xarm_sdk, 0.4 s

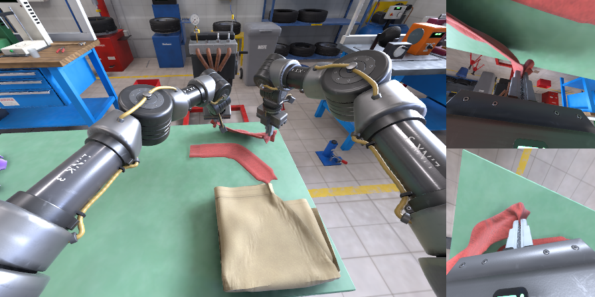R 698 -198 883, 11 -13 -98, -76 -64 0, 3. L 790 30 886, 60 4 -80, -8 100 0, 3. Base. Head 0 45. Camera 131 0 1351, 71 0 -71, 0 -100 0
right.set_servo_cartesian([698.3, -198.4, 883.3, -179.8, -10.0, -49.9])
right.set_gripper_position(25)
left.set_servo_cartesian([790.0, 29.9, 885.9, -179.8, 37.3, -175.6])
left.set_gripper_position(26)
base.move(0.0, 0.0, 0.0)
head.move(0.0, 45.0)

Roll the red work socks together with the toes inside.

right.set_servo_cartesian([687.9, -194.0, 915.1, -179.9, -9.9, -50.0])
right.set_gripper_position(21)
left.set_servo_cartesian([779.0, 34.2, 917.7, -179.8, 37.2, -175.6])
left.set_gripper_position(0)
